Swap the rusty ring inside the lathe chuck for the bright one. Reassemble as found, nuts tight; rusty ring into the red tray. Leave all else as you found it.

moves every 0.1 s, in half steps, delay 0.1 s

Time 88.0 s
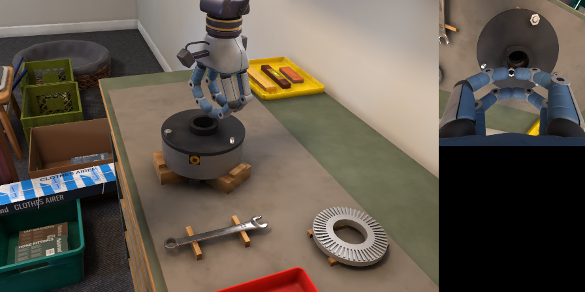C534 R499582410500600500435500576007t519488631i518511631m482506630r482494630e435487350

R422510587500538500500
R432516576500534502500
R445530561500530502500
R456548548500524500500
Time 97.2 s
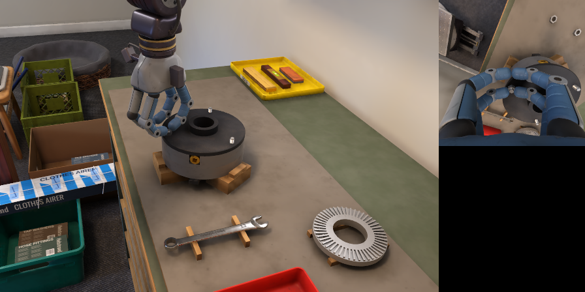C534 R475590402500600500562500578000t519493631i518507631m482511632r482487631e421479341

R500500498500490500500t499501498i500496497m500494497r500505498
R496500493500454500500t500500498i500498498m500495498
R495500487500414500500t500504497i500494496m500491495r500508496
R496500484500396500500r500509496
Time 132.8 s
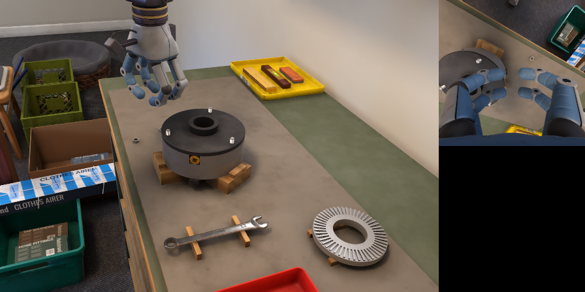C534 R470581415500600500424500565020t518482630i518518630m482518630r482482630e419480346

R500500500
Ri500501501r500499501
Rt500490506i500511507m500511507r500489507
Rt500462512i500538514m500538514r500462514
Rt500439506i500567506m500567506r500433506
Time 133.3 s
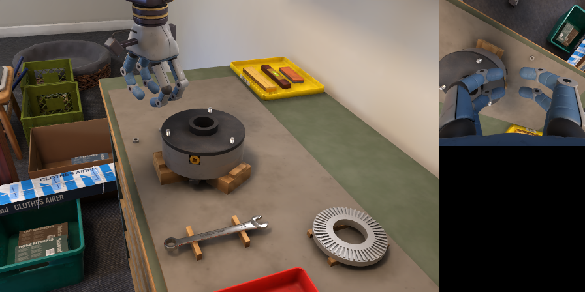C534 R470581415500600500424500565031t518476634i518523635m482523634r482477635e419480346

Rt500431491i500571492m500571492r500429492
Rt500452485i500548486m500548486r500452486
Ri500525486m500525487r500475486
Ri500509493
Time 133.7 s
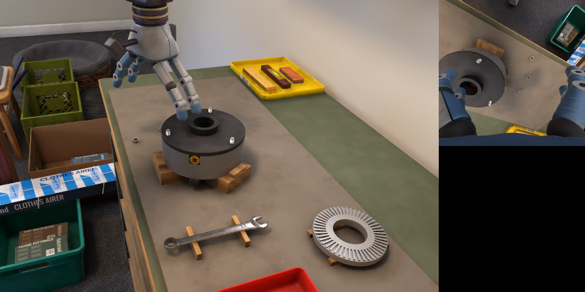C534 R470581415500600500424500565126t518403630i518596633m482596633r482404633e419480346

hold
R500500500500502500500t500501501i500499501m500498501r500502501
R506500499500510500500t500505504i500494503m500493504r500507504
R513500495500524500500t500509507i500490506m500489506r500510506
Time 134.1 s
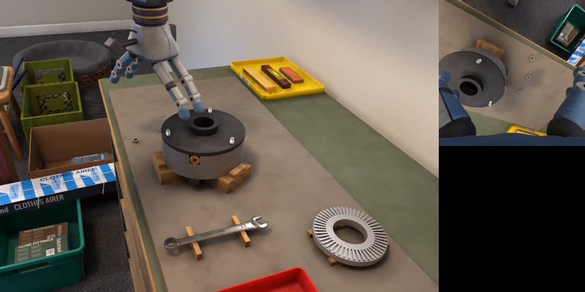C534 R470581415500600500425500567126t518400628i518601630m482600630r482400630e419480346

R526500490500546500500t500511509i500488507m500488507r500511507
R538498485498568500500t500511509i500489508m500489508r500511508
R545498481498584500500t500511508i500489508m500489508r500511508
R551498480500594500500t500511508i500488508m500489508r500511508
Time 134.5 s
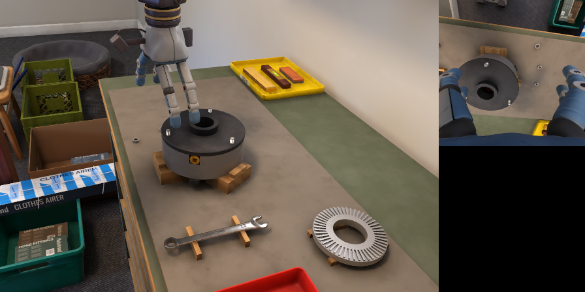C534 R477581412500600500458500591126t518413639i518588638m482587638r482413638e421480346

R553498479500598500500t500511507i500488507m500488507r500512507
R552498477500598500500t500510505i500488505m500488505r500512505
R549498480500590498500t500510502i500488503m500488503r500513503
R541500482498578500500t500508500i500489501m500489501r500512501
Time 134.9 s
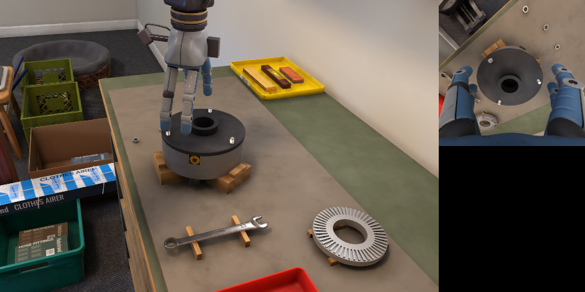C534 R488580407500600500529500596126t518426647i518574646m482573646r482426646e426482345

R528500489500556500500i500490500m500490500r500511500
R517500494500534500500t500502500i500491500m500490500r500510500
R507500496500516500500t500503500i500490500m500490500r500510500
Rt500507500i500489500m500489500r500511500
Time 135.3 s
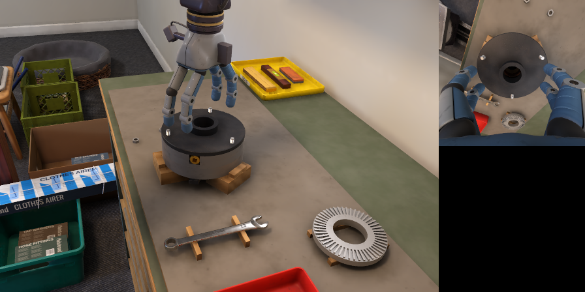C534 R494580405499600500562500578112t518433647i518561647m482560647r482441647e430483345

R500498500t500509500i500489500m500489500r500511500
Rt500510500i500489500m500489500r500511500
R500500500t500510500i500489500m500489500r500511500
Rt500510500i500489500m500490500r500510500
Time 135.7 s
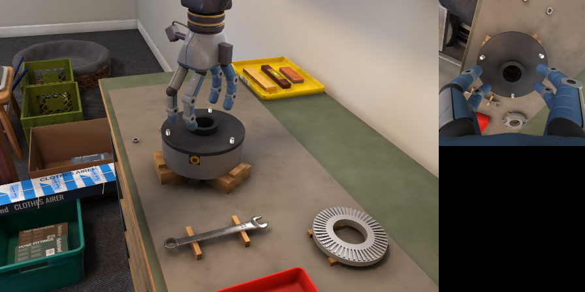C534 R494580405500600500563500578089t518444647i518548647m482547647r482453647e430483345

Rt500509500i500495500m500495500r500504500
Rt500509500i500495500m500496500r500503500
Rt500510500
Rt500499500i500495500m500495499r500505499
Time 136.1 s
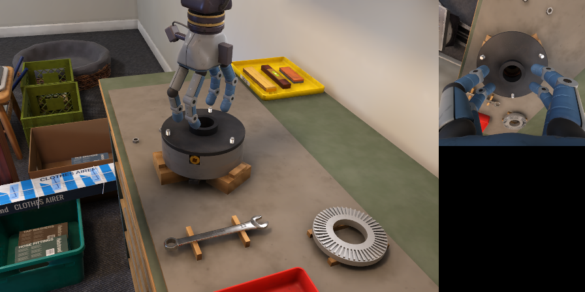C534 R494580405500600500563500578069t518455647i518540647m482540647r482460647e430483345

Rt500504500i500489499m500489499r500511499
R500504500t500501500i500501500m500499500r500501500
R500512500i500499500m500500501r500499500
R500518500t500503500i500505500m500505500r500495500
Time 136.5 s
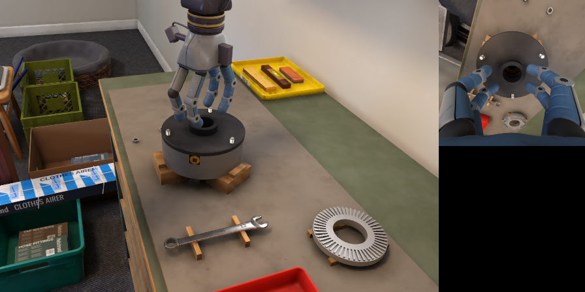C534 R494581405500600500563500578060t518459647i518535646m482534646r482466647e430483345

R500522500i500503500
R500522500r500498500
R500520500
R500512500500502498500t500503500i500496500m500496500r500504500
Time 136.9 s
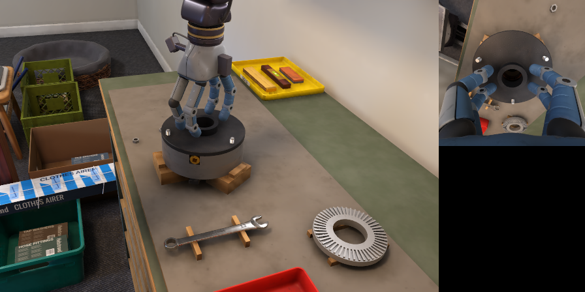C534 R494585405500600500563500578061t518461647i518538646m482538646r482462646e431484346

R502506500t500505500i500495500m500495500r500505500
R500502500500502500500t500505500
R500500500t500505500i500495500m500495500r500505500
Rt500505500i500495500m500495500r500505500
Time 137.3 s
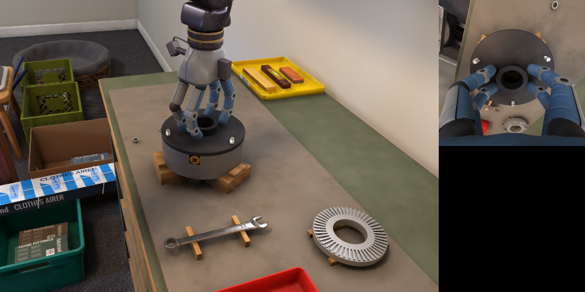C534 R494587405500600500564500577052t518466647i518534646m482534646r482466646e431484347

R500500500500498500500t500505500i500495500r500505500
Rt500505500i500495500m500495500r500505500
Rt500505500i500495500m500501500r500501500
Rt500501500i500499500m500499500r500501500
Rt500509497i500487496m500486496r500514496
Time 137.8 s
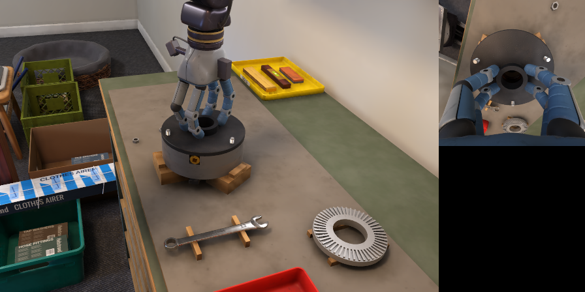C534 R494586405500600500563500578040t518473647i518528646m482530646r482471647e431484347

Rt500518494i500474491m500472491r500528491
Rt500524491i500466486m500464486r500536486
hold
R500492500r500534486
R500482500
R500470500
R499458502
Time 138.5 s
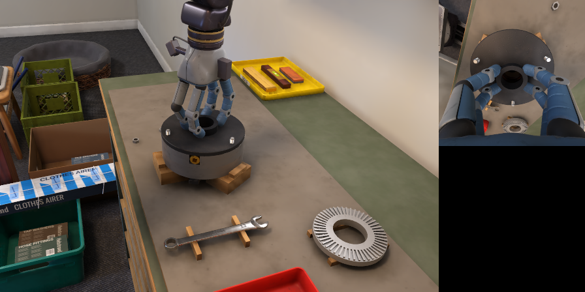C534 R494586405500600500563500578035t519475646i518526646m482528646r482473646e431484347

R496452507
R490464517
R478480536
R466492557
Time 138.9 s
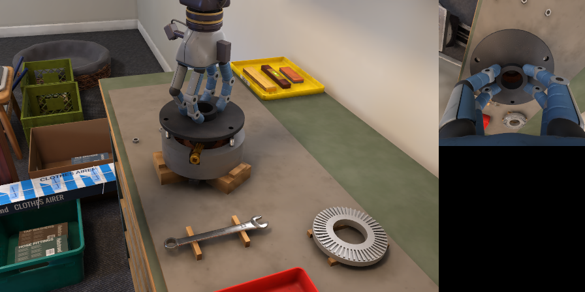C534 R493579407500600500563500578035t520475646i518526646m482527646r482473646e429483346

R453498579
R443500596
R437500606
R435500606
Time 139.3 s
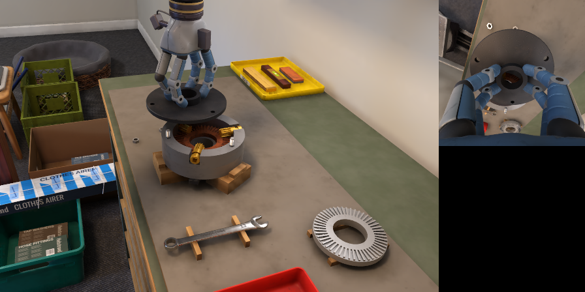C534 R483580423500600500563500578035t520475646i518526646m482527646r482473646e428486354

R436502604
R440504601
R446514591
R454526573
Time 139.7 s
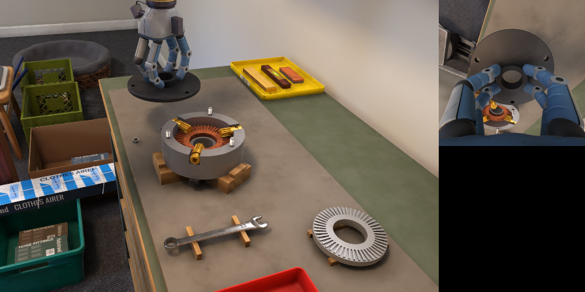C534 R469582446500600500563500578035t520475646i518526646m482527646r482473646e425493368

R466540555
R473552543
R481564531
R488572519
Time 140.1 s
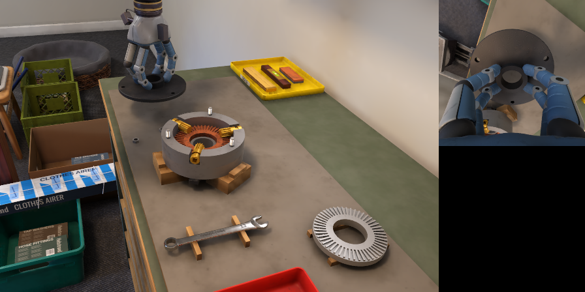C534 R461592460500600500563500578035t520475646i518526646m482527646r482473646e424500378

R496566509500500500500
R499544502
R500518500
Ri501469487m501467486r501534486
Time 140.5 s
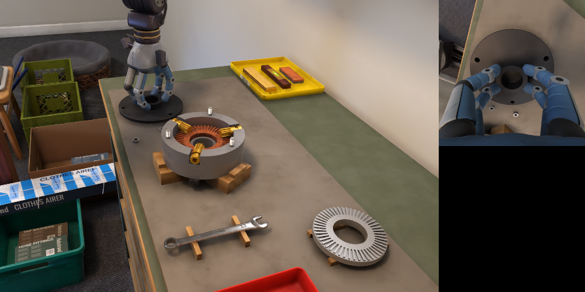C534 R460606463500600500563500578035t520475646i518526646m482527646r482473646e425506384

Ri501469487m501467486r501534486
Ri501469487m501467486r501534486
Ri501469487m501467486r501534486
R500504498t499511497i501483495m501482495r501518495
R500502498500498500500t500499500i500499500m500499500r500501500
R500500500i500501500m500501500r500499500
hold
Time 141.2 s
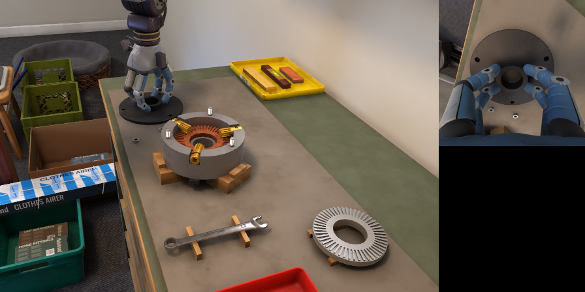C534 R459607463500600500562500578038t520474646i518527646m482529646r482471646e425506384

Rt500499500r500500499
Ri500501500m500500499
Rt500495500i500504500m500504500r500496500
Rt499490500i500509500m500509500r500491500
Rt499487500i500512500m500511500r500489500
Rt499493500i500508500m500508500r500494500
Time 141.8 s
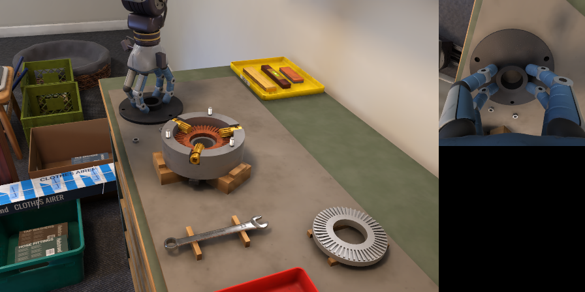C534 R460607463500600500562500578051t519466646i518533646m482535646r482465646e425506384

R500490498i500503500
R501476498m500500501
R507454494t500504500i500497500m500495500r500504500
R511438487500504500500t500504500i500494500m500493500r500506500
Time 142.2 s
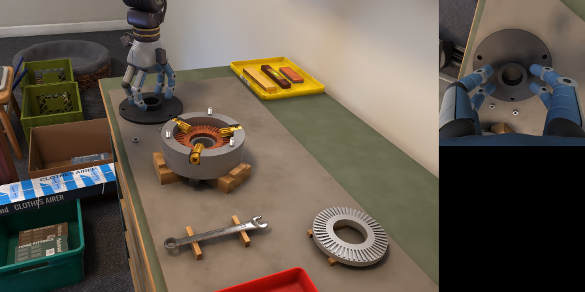C534 R460603462500600500562500578062t519461646i518539646m482540646r482461646e425505383

R519434477500506500500t499500500i500500501m500499500r500500501
R529446466500508500500t500501500i500499500m500499500r500501500
R542460453500512500500
R553472440500518500500i500499500m500499500r500501500
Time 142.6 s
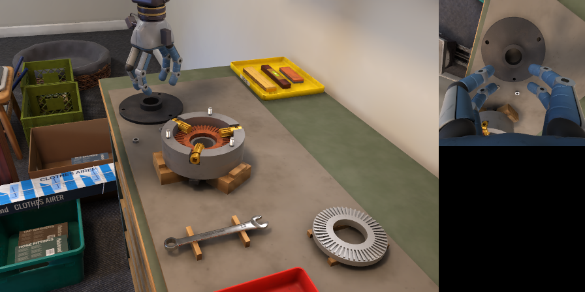C534 R465590456500600500566500575057t518464646i518536647m482537646r482464647e425500377

R565484427498520500500
R574490414498522500500
R579494409500524500500
R581492409500526500500
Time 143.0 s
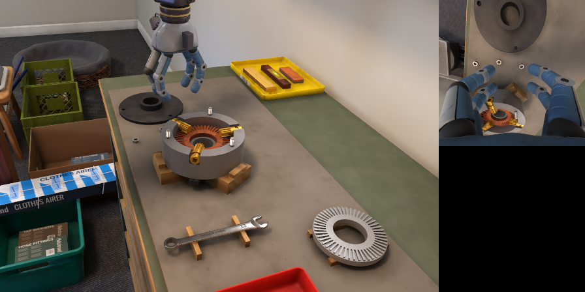C534 R480587439500600500577500563055t519464646i518536647m482536646r482464647e430494367

R581492409500526500500
R579492407500524498500
R576492412498522499500
R570494422498522500500
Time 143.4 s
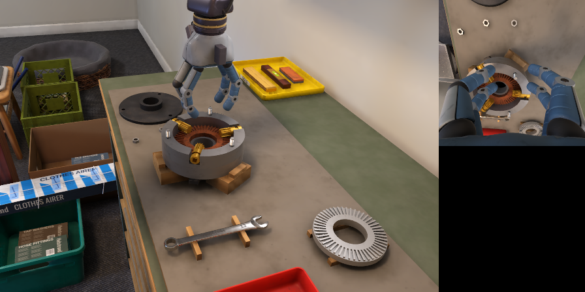C534 R497585419500600501588500547055t519464646i518536647m482536646r482464647e435490356

R555498438500518500500
R537500456500512498500
R521510476
R512516489498502500500
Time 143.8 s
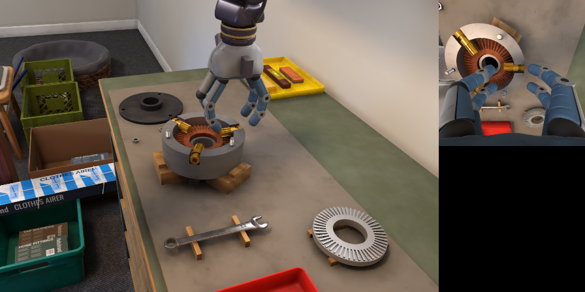C534 R508585407500600500593500537055t519464646i518536647m482536646r482464647e440490350

R505514495
hold
hold
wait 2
R500512502
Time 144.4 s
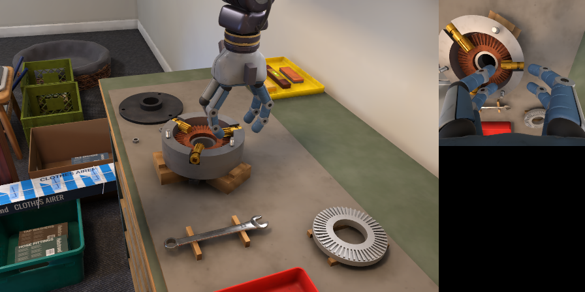C534 R509587406500600500593500536055t519464646i518536647m482536646r482464647e441491350

R500524502
R500528502
R500524502t500501500i500498500m500498500r500502500
R500516500502502500500t500505500i500495500m500495500r500505500
